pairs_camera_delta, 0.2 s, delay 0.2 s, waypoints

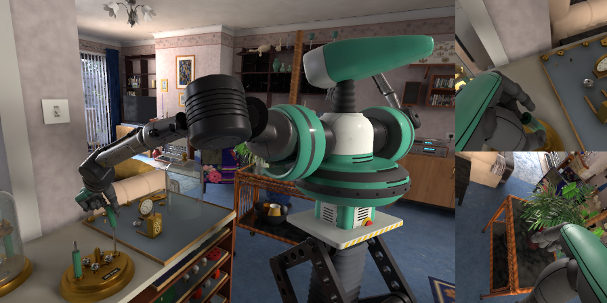R 534 -256 1214, -3 97 23, -47 -21 85, 96, tips 15 -12 123, 21 106 124, 4 106 125, -13 107 122, -28 104 102. L -336 164 720, 17 81 56, 88 13 -46, 17, tips 15 -24 124, 15 -69 126, 7 -43 75, -10 -41 66, -22 -39 59. Base. Camera 1332, 4 -97 -22

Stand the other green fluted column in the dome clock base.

R: position x=+0 y=+0 z=+0 rotation rx=-0.1 ry=+0.7 rz=+0.3 thumb thumb_x=+0 thumb_y=+0 thumb_z=+0 | L: position x=-6 y=-1 z=-13 rotation rx=+5.6 ry=+0.7 rz=-2.5 index index_x=+0 index_y=+0 index_z=+0 middle middle_x=+0 middle_y=+0 middle_z=+0 ring ring_x=+0 ring_y=+0 ring_z=+0 little little_x=+0 little_y=+0 little_z=+0 | base forward=+0 left=+0 turn_left=+0.0
